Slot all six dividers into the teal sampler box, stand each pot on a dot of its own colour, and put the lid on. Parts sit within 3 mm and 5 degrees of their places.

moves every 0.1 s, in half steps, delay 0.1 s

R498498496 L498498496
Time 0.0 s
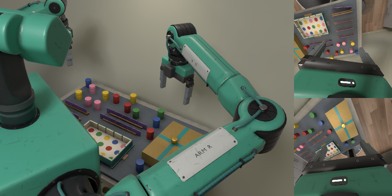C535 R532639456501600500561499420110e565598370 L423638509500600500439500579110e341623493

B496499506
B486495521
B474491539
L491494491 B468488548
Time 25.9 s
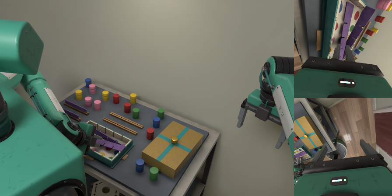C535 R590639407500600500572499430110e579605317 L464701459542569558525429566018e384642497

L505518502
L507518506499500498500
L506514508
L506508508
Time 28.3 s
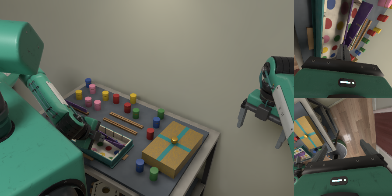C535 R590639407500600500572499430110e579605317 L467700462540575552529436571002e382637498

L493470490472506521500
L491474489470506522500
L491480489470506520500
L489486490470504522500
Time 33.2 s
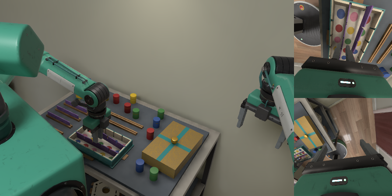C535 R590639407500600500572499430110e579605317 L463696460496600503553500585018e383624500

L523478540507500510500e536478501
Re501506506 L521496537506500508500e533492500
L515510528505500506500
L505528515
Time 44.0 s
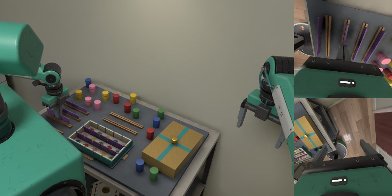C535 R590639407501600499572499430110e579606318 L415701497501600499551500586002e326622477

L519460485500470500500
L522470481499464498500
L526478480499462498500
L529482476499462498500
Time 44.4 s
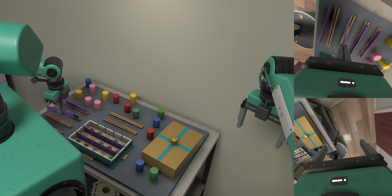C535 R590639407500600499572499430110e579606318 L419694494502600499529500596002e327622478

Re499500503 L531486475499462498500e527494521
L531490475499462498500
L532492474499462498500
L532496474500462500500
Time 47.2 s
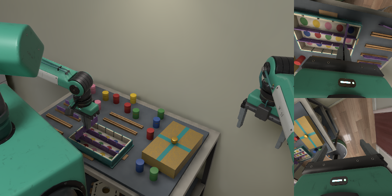C535 R590639407500600500572499430110e579606317 L450695472504600506415500553002e360624495

hold
hold
L499498498500498500500
hold
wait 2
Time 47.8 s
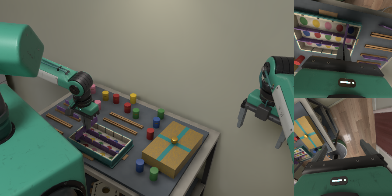C535 R590639407500600500572499430110e579606317 L450695472504600506415500553002e360624495

L499506503
L501514506500498500500
L502516504
L500512500
L498508496
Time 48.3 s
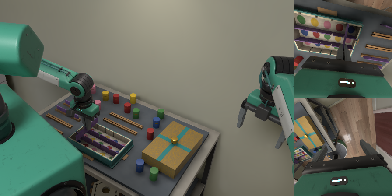C535 R590639407500600500572499430110e579606317 L450698473504600505415500552002e360625496

L496504495
L497506497495500504500
L499508498490500507500
L500510500492500506500
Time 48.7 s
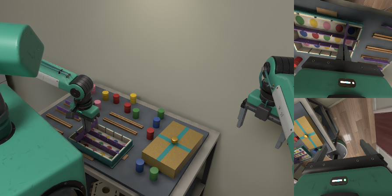C535 R590639407500600500572499430110e579606317 L450699473503600505414500552002e361625496

L500510500
L497508499
hold
hold
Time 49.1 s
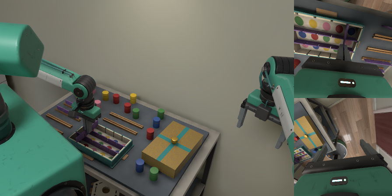C535 R590639407500600500572499430110e579606317 L450701473501600501415500552002e362626496

hold
L498516501
L498528501e514504502
L498530501
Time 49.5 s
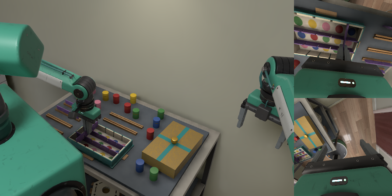C535 R590639407500600500572499430110e579606317 L450703473501600501415500552002e362626496

L497522499
L497516499
L497510499500500500516
hold
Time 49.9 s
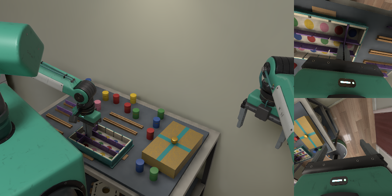C535 R590639407500600500572499430110e579606317 L451706473501600501415500552002e363627496

hold
hold
L499492498
L499468498
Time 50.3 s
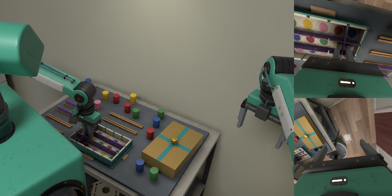C535 R590639407500600499572499430110e579606317 L450707473500600500415500552018e363627496

L497444499500498500500
L487438499500490500500
L477448502500478500500
L467462504500470500500
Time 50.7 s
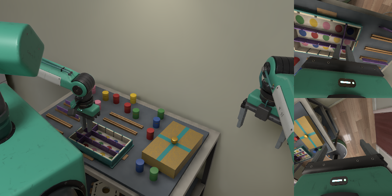C535 R590639407500600500572499430110e579606317 L448696473500600501411500545018e358624495

L460474505500464500500
L456484505498462501500
L454490505498462501500
L454492505500462500500
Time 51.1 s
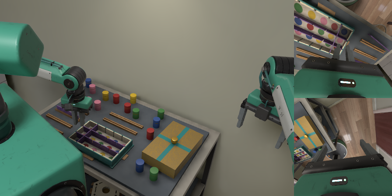C535 R590639407500600500572499430110e579606317 L439693475500600500402500520018e348623491

L454496505501462502500
L454498505501462502500
L454498505500462500500
L454498505500462500500
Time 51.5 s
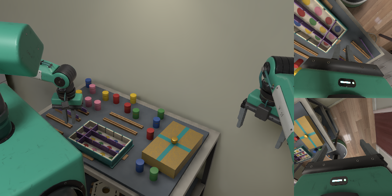C535 R590639407500600500572499430110e579606317 L430692476500600500400500493018e338622486

L454498505500462500500
L454498505500462500500
L454498505500462500500
L454498505500462500500
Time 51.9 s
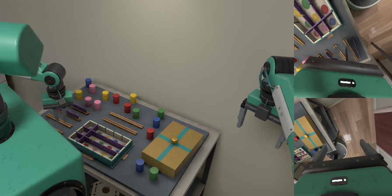C535 R590639407500600500572499430110e579606317 L420692478500600500406500466018e328622479

L454498505500464500500
L454500505500462500500
L454502505501462502500
L454506505501462502500
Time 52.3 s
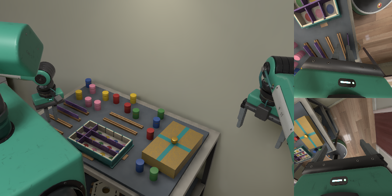C535 R590639407500600500572499430110e579606317 L412692479500600500417500444018e321621473

L457510506500464500500
L467514504500468500500e476502476
L477516502500476500500e487504486
L487512499500486500500e496504495
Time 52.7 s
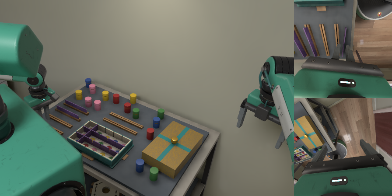C535 R590639407501600500572499430110e579606318 L404695480500600500433500426018e314620466

L493508499502492499500e500500500
Le503500503
L499500498500500500500
hold
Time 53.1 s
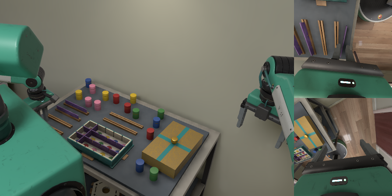C535 R590639407501600500572499430110e579606318 L403697480500600500437501422018e313620464

hold
L496514500
L490532502500502500500
L490542502
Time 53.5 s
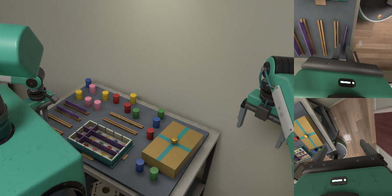C535 R590639407500600500572499430110e579606318 L402700481500600500437500423018e313620464

L496540500
L499530498
L500516500
L499506498
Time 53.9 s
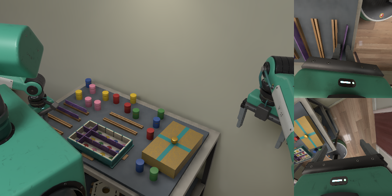C535 R590639407501600499572499430110e579606318 L402707481500600500436500423018e314621466

hold
hold
L501498497502500499482
hold
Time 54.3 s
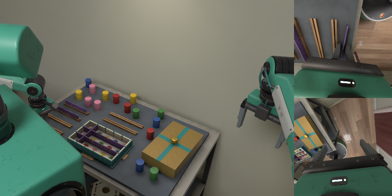C535 R590639407501600499572499430110e579606318 L402707481500600500436500423018e315621466

hold
hold
L499494498
L499478498
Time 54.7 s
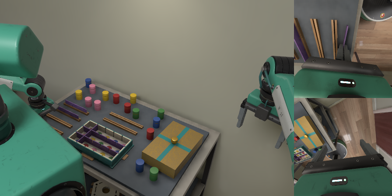C535 R590639407501600499572499430110e579606318 L402707481501600500436501423002e315621466

L501458497500502500500
L513444494501512502500
L525442491501522502500
L539452489501530502500
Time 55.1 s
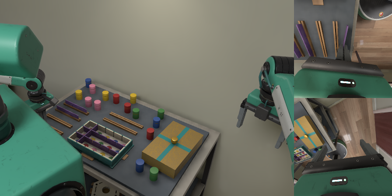C535 R589639407501600500572499430110e579606318 L404698480500600501432501427002e314620465

L544468487501534502500
L551480486501538502500
L552488483500538500500
L552492483502538499500e553502549
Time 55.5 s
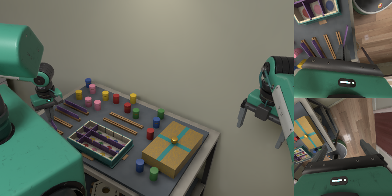C535 R590639407501600499572499430110e579606318 L414692478499600501414500449002e323622474

L552496483502538499500e559500548
L554498484503538501500e561500547
L554500484503538501500e564502545
L554498484502538499500
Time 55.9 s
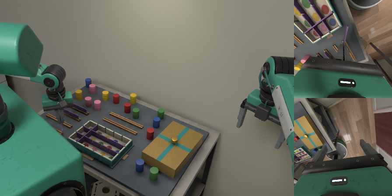C535 R590639407501600499572499430110e579606318 L424692475499600503404500471002e331622481

L553498485502538499500
L553498485502538499500
L553498485502538499500
L554498484502536499500
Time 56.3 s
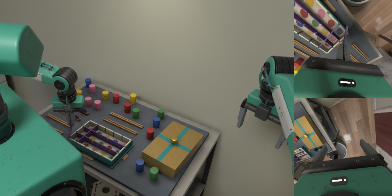C535 R590639407501600500572499430110e579606317 L437692472500600505400500502002e347622490

L554500482502536499500
L552500483502538499500
L553500485502538499500
L554500484502538499500e568496520
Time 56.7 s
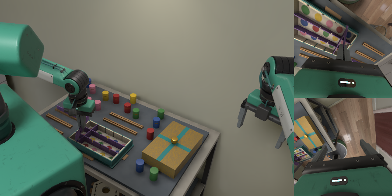C535 R590639407501600499572499430110e579606317 L447692470501600505403500525002e357623494

L553504485502536499500
L543506487502532499500
L532510488501526497500
L519508494501516497500
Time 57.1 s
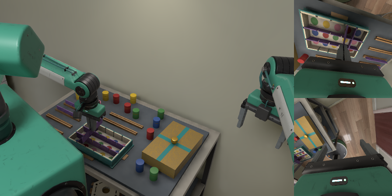C535 R590639407500600500572499430110e579606317 L457693467503600506412500548002e369623498

L507508497
L501504497500502500500
hold
hold
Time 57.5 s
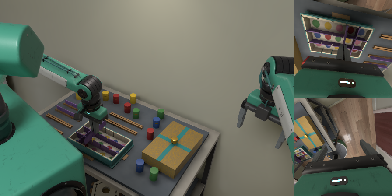C535 R590639407500600500572499430110e579606317 L459695467504600506415500553002e372624499

L500504500
L500510500
L497514499
L497514499
